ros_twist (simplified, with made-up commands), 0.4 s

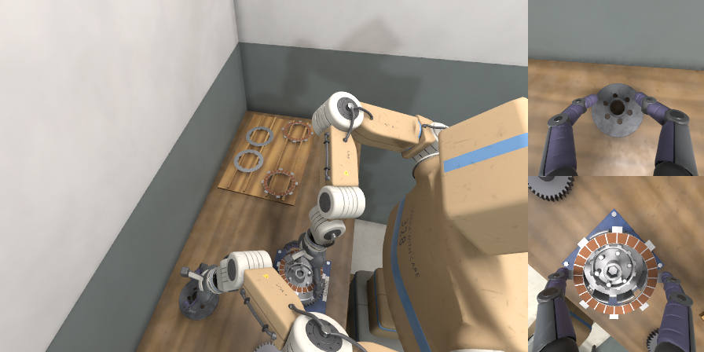R 343 8 92, 19 14 -97, 61 -79 0, 126, tips 0 -77 145, 0 76 146. L 639 105 86, 64 1 -77, 2 -100 0, 54, tips 0 36 146, 0 -35 147. Base. Camera 360 302 896, 14 -60 -79, -99 -16 -5

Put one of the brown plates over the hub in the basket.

right_twist: {linear: {x: -0.002, y: 0.014, z: -0.040}, angular: {x: 0.00, y: 0.00, z: 0.05}}
right_gripper: {position: 0.122}
right_thumb: {thumb_x: 0.000, thumb_y: 0.000, thumb_z: 0.000}
right_index: {index_x: 0.000, index_y: 0.003, index_z: -0.002}
left_twist: {linear: {x: 0.000, y: -0.001, z: 0.000}, angular: {x: 0.00, y: 0.00, z: 0.00}}
left_gripper: {position: 0.054}
left_thumb: {thumb_x: 0.000, thumb_y: 0.000, thumb_z: 0.000}
left_index: {index_x: 0.000, index_y: 0.000, index_z: 0.000}
cmd_vel: {linear: {x: 0.000, y: 0.000}, angular: {z: 0.000}}
